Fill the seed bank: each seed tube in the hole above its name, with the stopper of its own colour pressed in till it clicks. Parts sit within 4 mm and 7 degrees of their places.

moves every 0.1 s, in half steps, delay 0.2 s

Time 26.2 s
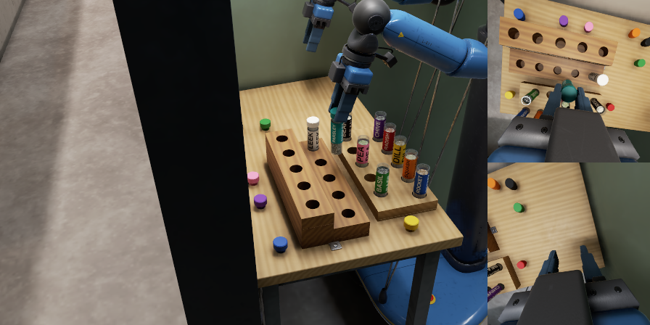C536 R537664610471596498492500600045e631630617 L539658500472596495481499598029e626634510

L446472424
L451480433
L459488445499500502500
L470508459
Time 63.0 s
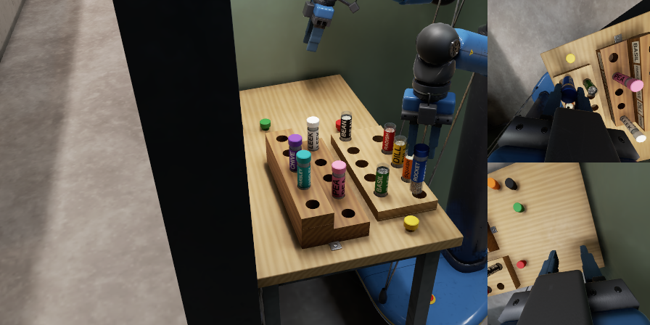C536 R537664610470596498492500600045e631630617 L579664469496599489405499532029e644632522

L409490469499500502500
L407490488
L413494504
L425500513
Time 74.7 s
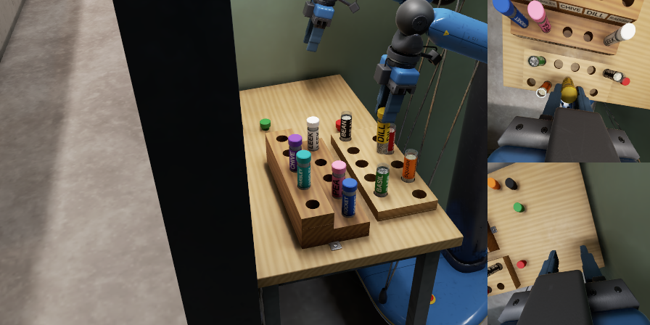C536 R537664610470596498492500600045e631630617 L567662507480598496480500598029e657630511

L398472499501500503500
L400472498
L400472498
L400472498
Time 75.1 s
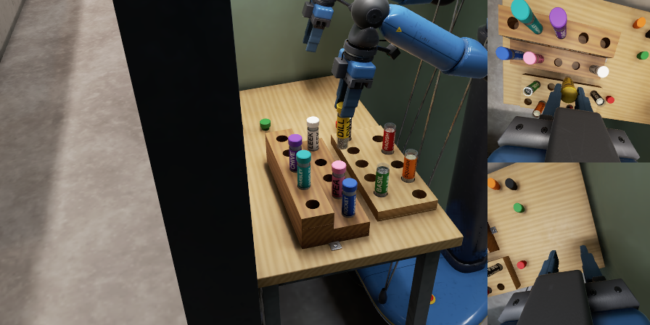C536 R537664610471596498492500600045e631630617 L543657506479598496480500598029e630634510

L409476499499500502500
L422484499
L440504498501500503500
L459524499
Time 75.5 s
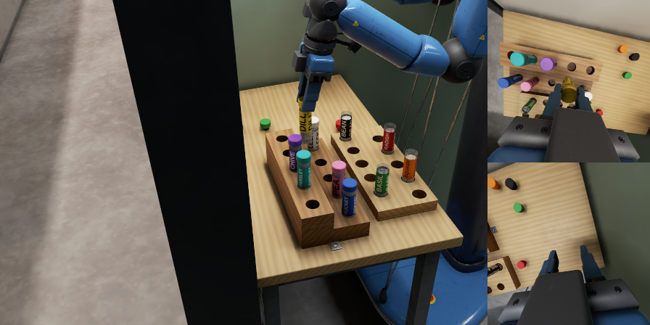C536 R537664610471596498492500600045e631630617 L522651506479598496480500598029e607632510

L478528499
L494522499
L500514500
L502508501
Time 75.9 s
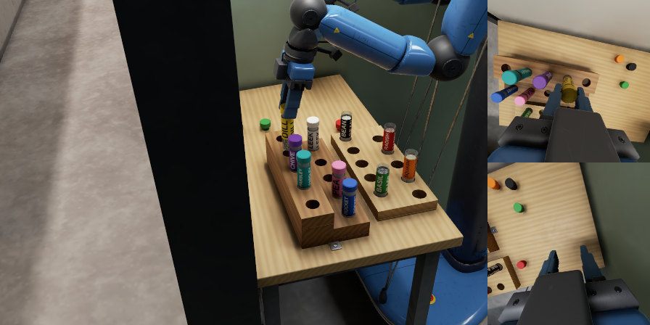C536 R537664610471596498492500600045e631630617 L514656506478598496480499598029e600630509

hold
hold
hold
L500504500
L502508501498500499500
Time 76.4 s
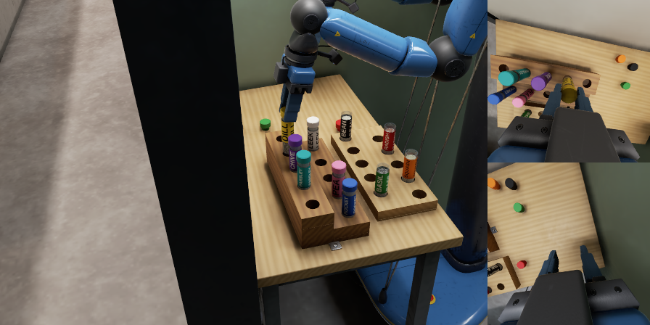C536 R537664610471596498492500600045e631630617 L514657506478598496480499598029e601630509

L502512501
L499516502
L500524500
L500532500
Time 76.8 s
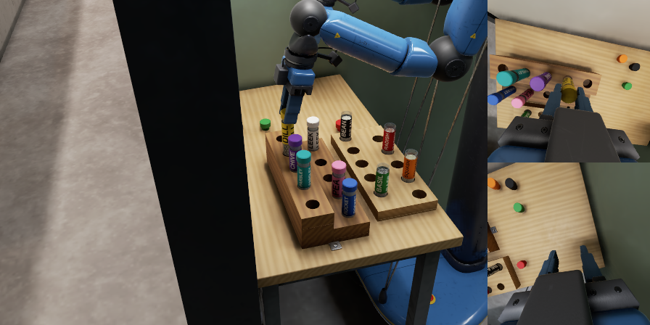C536 R537664610471596498492500600045e631630617 L514659506478598496480500598029e602631510

L502528501
L502518501
L500510500
hold
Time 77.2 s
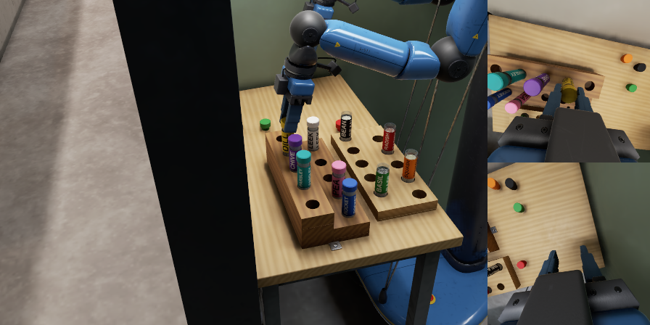C536 R537664610471596498492500600045e631630617 L514665506479598496480500598029e603631510

hold
hold
L500502500501500498515
hold
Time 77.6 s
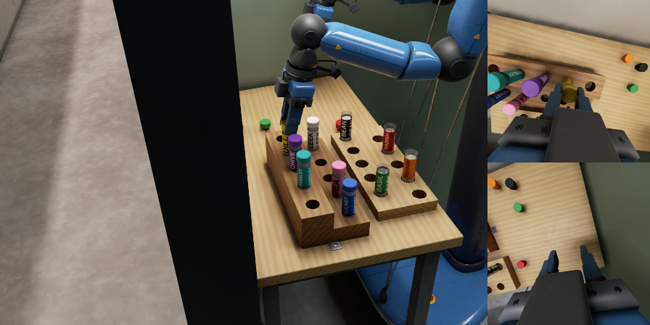C536 R537664610471596498492500600045e631630617 L514666506478598495480500598029e604631510

hold
hold
hold
L500498500
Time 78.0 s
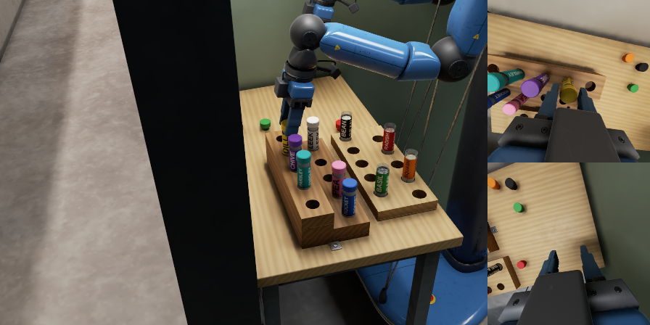C536 R537664610471596498492500600045e631630617 L514667506479598496480500598044e603631510

L500490500
L500476500
L497460501
L496446505499502502500
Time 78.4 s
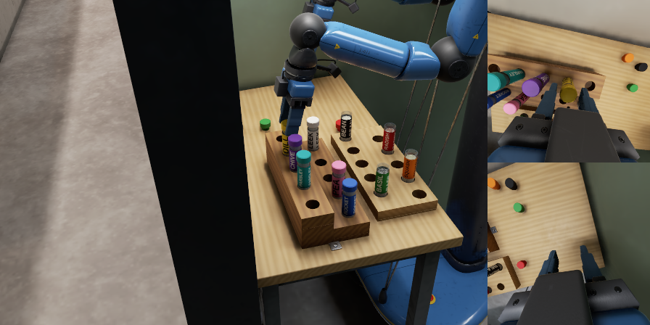C536 R537664610471596498492500600045e631630617 L514664506479598496480500598044e603631510

L489450515499504502500
L476466529501506503500
L466492542500508504500
L461520550500510504500
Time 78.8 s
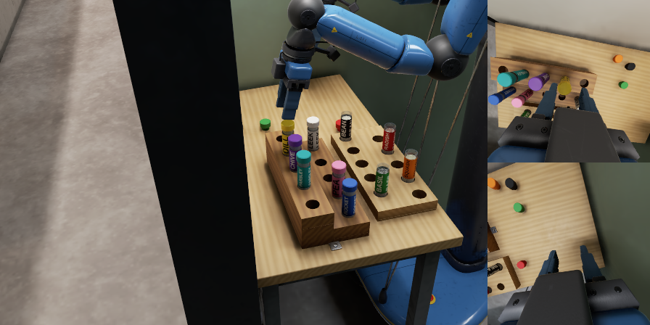C536 R537664610471596498492500600045e631630617 L511654510477597497483500599044e598629510

L458536551500510504500
L460544548500510504500
L460552548499510506500
L455564552499510506500
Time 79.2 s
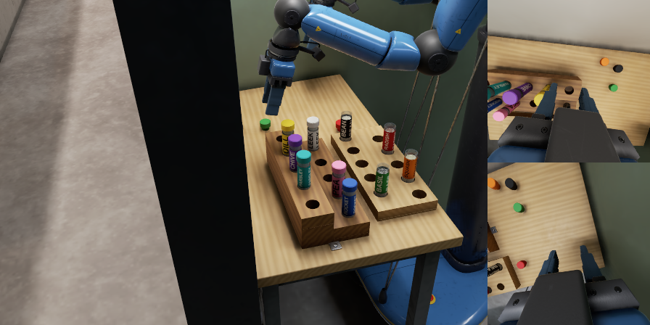C536 R537664610471596498492500600045e631630617 L503660519475597498490500599044e595628513

L454570556499512506500
L453572558501512507500
L452572560501512507500
L452572560499512506500
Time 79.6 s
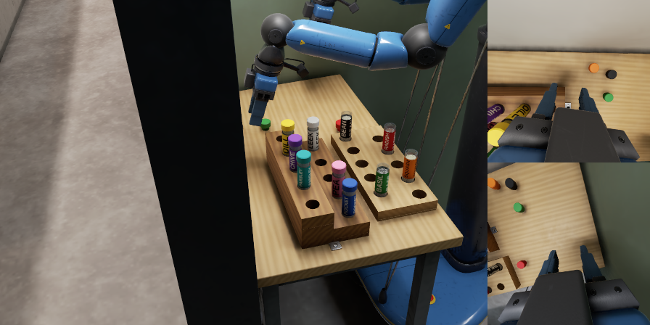C536 R537664610471596498492500600045e631630617 L492676533470595500499500600044e588625518

L456568555499512506500
L462558547501510507500
L472542534502506505500
L482526521501504503500
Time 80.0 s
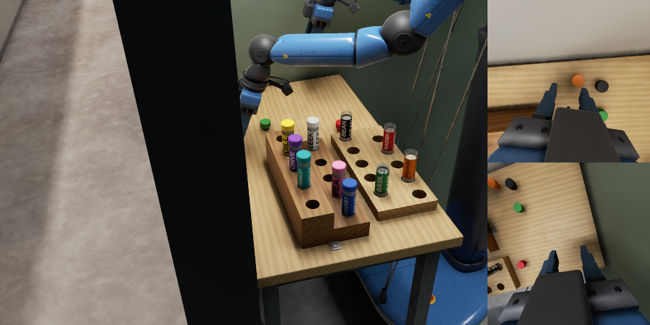C536 R537664610471596498492500600045e631630617 L482691545466594502508500600044e578618523

L491514511
L496506505499502502500
L499502502
hold
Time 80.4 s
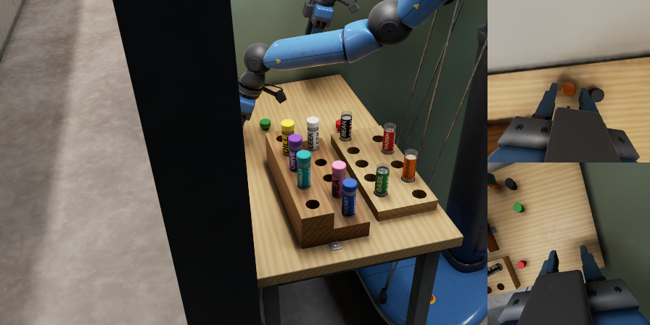C536 R537664610471596498492500600045e631630617 L480695548465594503510501599044e573614526

hold
L498512499
L498522499
L500526500
L502526501
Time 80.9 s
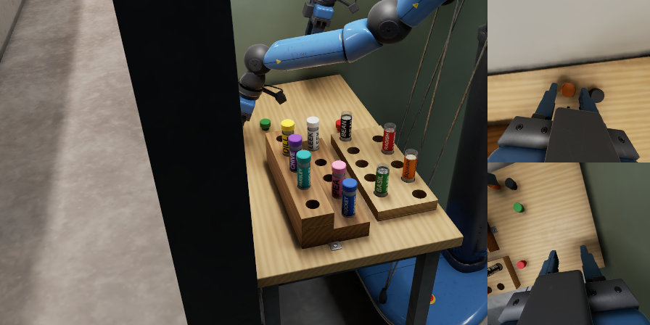C536 R537664610471596498492500600045e631630617 L479697548465594503510501599044e571613526

L500518500
L500510500
hold
hold
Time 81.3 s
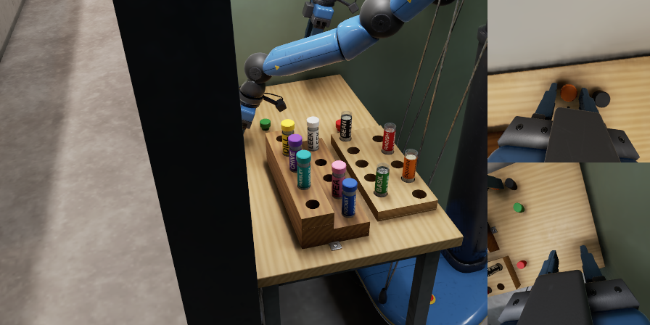C536 R537664610471596498492500600045e631630617 L479702548465594503510501599044e568609527

L502500501500500500476
hold
hold
hold
